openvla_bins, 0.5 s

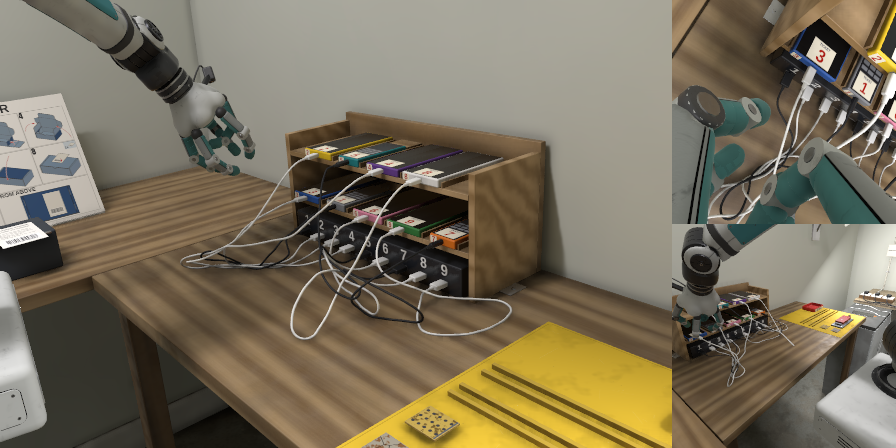R -175 -125 1176, 56 63 53, 37 39 -85, 46, tips 0 -29 147, -20 7 93, 15 20 147, -23 32 147, -37 -12 146. Base. Camera 459, -7 -94 -34

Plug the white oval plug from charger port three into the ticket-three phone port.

109 100 78 130 145 121 74 128 128 128 128 128 128 128 128 128 128 128 128 128 128 128 128 128 128
